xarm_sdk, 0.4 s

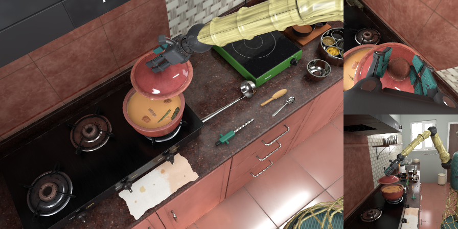R 924 -395 363, 72 -14 -68, -19 -98 -1, 54. Camera 652 305 1214, 18 -48 -86, -98 -19 -10
arm.set_servo_cartesian([924.2, -395.1, 363.1, -179.4, -47.1, -11.5])
arm.set_gripper_position(414)

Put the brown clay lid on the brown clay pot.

arm.set_servo_cartesian([934.5, -327.7, 357.6, -179.5, -47.1, -6.8])
arm.set_gripper_position(339)
